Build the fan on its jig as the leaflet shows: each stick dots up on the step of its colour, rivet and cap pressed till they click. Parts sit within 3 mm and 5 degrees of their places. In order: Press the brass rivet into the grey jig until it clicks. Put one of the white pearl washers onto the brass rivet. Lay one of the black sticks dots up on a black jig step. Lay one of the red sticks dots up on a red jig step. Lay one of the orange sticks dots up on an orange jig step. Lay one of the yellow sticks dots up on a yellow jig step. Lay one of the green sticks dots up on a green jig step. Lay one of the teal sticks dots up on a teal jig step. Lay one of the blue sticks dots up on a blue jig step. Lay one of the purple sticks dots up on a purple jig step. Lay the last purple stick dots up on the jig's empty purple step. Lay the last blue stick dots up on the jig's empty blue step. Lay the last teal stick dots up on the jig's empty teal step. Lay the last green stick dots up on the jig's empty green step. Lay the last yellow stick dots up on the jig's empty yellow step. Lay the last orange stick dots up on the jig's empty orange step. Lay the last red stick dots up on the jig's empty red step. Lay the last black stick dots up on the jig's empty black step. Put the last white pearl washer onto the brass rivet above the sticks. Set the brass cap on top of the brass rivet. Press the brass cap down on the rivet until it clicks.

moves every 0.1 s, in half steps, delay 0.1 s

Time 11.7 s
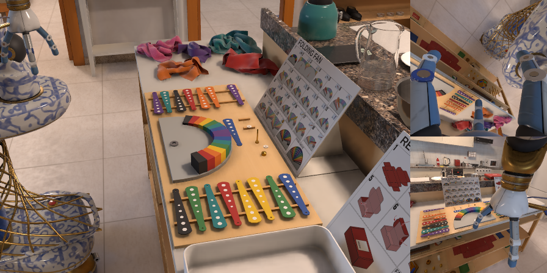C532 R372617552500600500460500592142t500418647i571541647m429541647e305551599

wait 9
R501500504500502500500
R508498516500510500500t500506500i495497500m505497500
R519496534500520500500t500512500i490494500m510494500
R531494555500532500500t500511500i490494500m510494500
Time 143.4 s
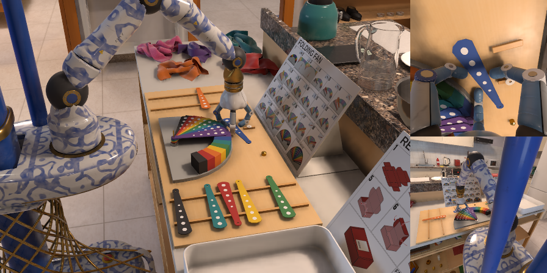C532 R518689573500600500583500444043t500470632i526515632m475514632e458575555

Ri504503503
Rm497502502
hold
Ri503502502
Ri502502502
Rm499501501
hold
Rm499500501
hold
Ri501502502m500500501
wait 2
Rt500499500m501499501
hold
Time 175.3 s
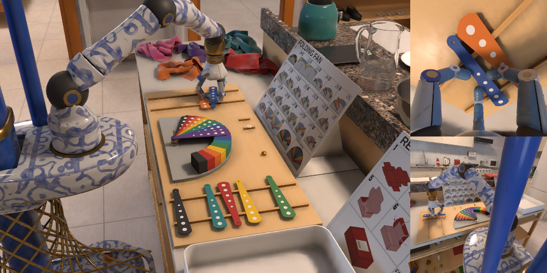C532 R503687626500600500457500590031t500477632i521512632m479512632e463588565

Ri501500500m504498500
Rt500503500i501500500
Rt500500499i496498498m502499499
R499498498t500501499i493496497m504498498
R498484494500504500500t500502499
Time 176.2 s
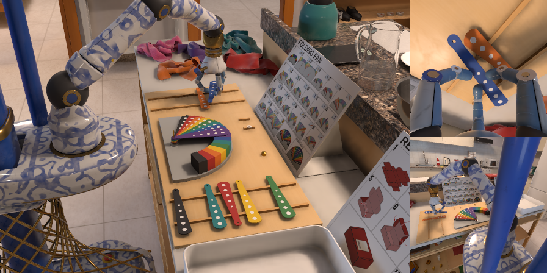C532 R502677620501600501468499595026t500479632i520511633m482509632e461581561

R473454388501564504500
R470478374501572504500
R470492366501576504500
R468498362501578504500
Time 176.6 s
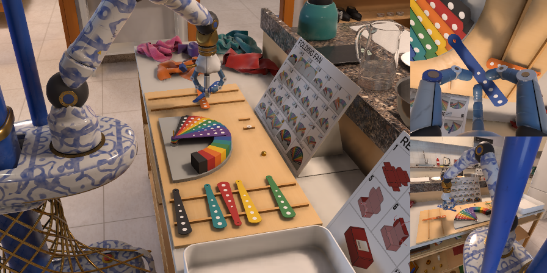C532 R497669596501600503516497599026t500479632i520511633m483508632e449564546

R467500361501578504500
R467500359501580504500
R466500363501578504500
R469506377502570506500t500502499i493496497m504499499
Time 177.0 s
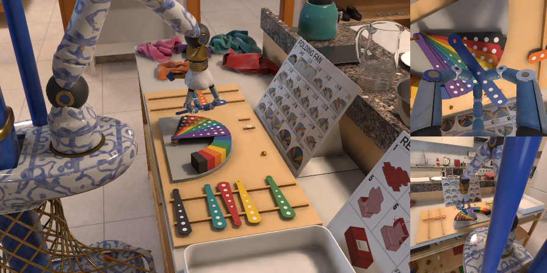C532 R490669565502600505568495573025t500480632i519511633m483508631e436554534

R475512398502560506500
R485514437500536504500
R493512470498516501500
R498508490498506501500
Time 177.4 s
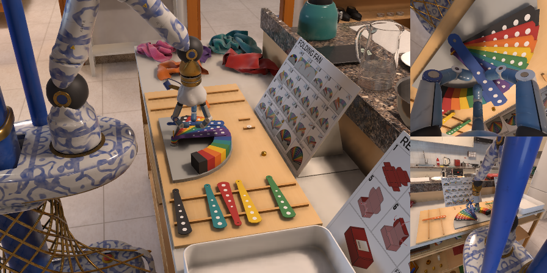C532 R486671547501600507590496543025t500479632i519510633m483508632e429551529

hold
hold
hold
hold
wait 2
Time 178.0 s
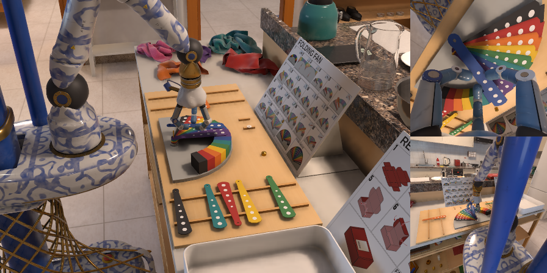C532 R486672546501600506591497542025t500479632i519510633m483508632e429551529

R507500491502498499500
R512500481
R513504478504498500500
R512506481504498500500
